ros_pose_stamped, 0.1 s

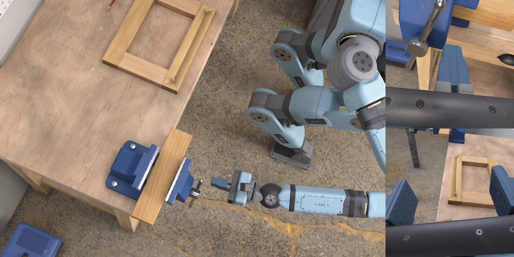R 517 -79 311, -6 99 -8, 96 8 26, 94. L 288 719 74, 98 14 -14, 14 -99 0, 0. Camera 342 1084 1442, 5 -34 -94, -92 -39 9
right_pose: {position: {x: 0.5171, y: -0.0790, z: 0.3109}, orientation: {x: -0.429, y: -0.598, z: -0.524, w: 0.429}}
right_gripper: {position: 0.0940}
left_pose: {position: {x: 0.2880, y: 0.7189, z: 0.0743}, orientation: {x: -0.753, y: -0.053, z: -0.654, w: 0.047}}
left_gripper: {position: 0.0000}

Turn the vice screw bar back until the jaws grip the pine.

right_pose: {position: {x: 0.5171, y: -0.0788, z: 0.3109}, orientation: {x: -0.429, y: -0.598, z: -0.523, w: 0.430}}
left_pose: {position: {x: 0.2944, y: 0.7188, z: 0.0744}, orientation: {x: -0.754, y: -0.054, z: -0.653, w: 0.047}}
left_gripper: {position: 0.0001}
